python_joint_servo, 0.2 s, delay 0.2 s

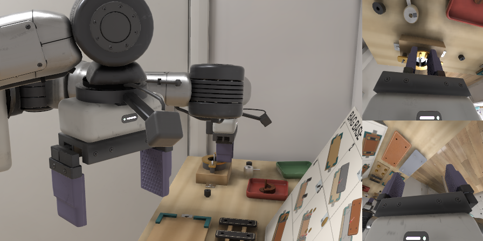R joints 101 4 -82 65 -83 103 -118, 582 39 268, 0 0 -100, 0 -100 0, 94. L joints 92 25 99 109 92 80 82, 166 675 62, 0 0 -100, 58 -82 0, 26. Torso joints 360. Base. Camera 979 -241 473, -71 66 -25, 68 73 0
right.servo_j([1.768, 0.066, -1.430, 1.129, -1.455, 1.792, -2.051])
right.gripper.move(0.094)
left.servo_j([1.602, 0.441, 1.735, 1.894, 1.599, 1.392, 1.424])
left.gripper.move(0.026)
torso.move(0.360)
base.move(0.000, 0.000, 0.000)

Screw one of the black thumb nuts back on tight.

right.servo_j([1.768, 0.066, -1.430, 1.129, -1.455, 1.793, -2.052])
left.servo_j([1.641, 0.395, 1.673, 1.944, 1.556, 1.426, 1.425])
